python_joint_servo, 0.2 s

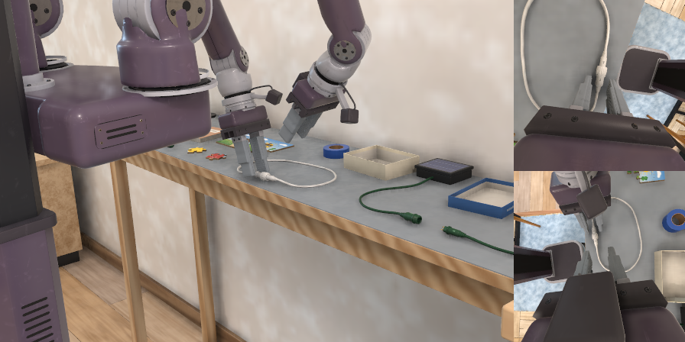R joints 5 29 44 87 -116 -44 29, 431 -80 110, 2 62 -78, 100 -2 1, 32. L joints -16 33 56 70 42 24 66, 420 21 21, -3 -28 -96, -100 2 2, 30. Torso joints 743. Base. Camera -501 -925 413, 67 68 -29, 70 -71 -6
right.servo_j([0.081, 0.500, 0.764, 1.520, -2.021, -0.763, 0.515])
right.gripper.move(0.032)
left.servo_j([-0.282, 0.576, 0.972, 1.213, 0.733, 0.423, 1.157])
left.gripper.move(0.030)
torso.move(0.743)
base.move(0.000, 0.000, 0.000)

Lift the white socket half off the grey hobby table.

right.servo_j([0.082, 0.500, 0.764, 1.519, -2.021, -0.762, 0.514])
left.servo_j([-0.281, 0.577, 0.978, 1.208, 0.742, 0.417, 1.148])
